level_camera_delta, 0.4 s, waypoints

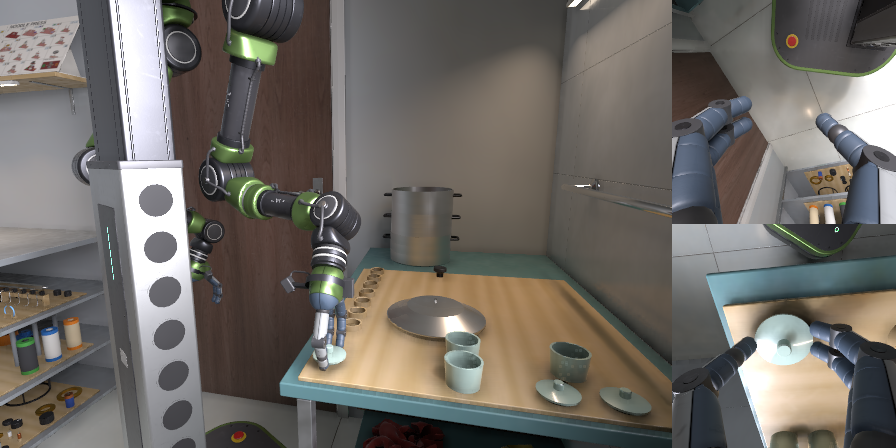R -17 332 607, 1 100 2, 24 -2 97, 52, tips 0 -36 145, 12 33 146, -12 34 147. L -426 451 1120, 11 99 11, -70 15 -69, 64, tips 0 41 145, 12 -40 146, -12 -40 146. Base. Camera 1163, 0 18 98, 100 1 0

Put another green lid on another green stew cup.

R562453498500474500485t500507499i500495499m500495499 L500500500500500500501t500500500i500500500m500500500 B500500500
